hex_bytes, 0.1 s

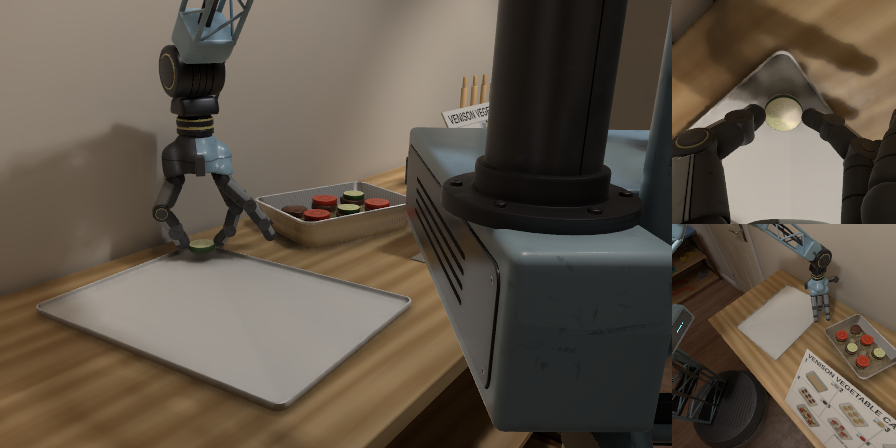R -226 351 1013, 0 100 1, 96 0 29, 39, tips 0 -33 176, 30 119 162, 0 30 178, -30 114 165. Camera 398, 1 31 95, 100 -2 0

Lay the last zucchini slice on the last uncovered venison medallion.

8938BE7877F37FD847D6E800800800800800800800800800800800800
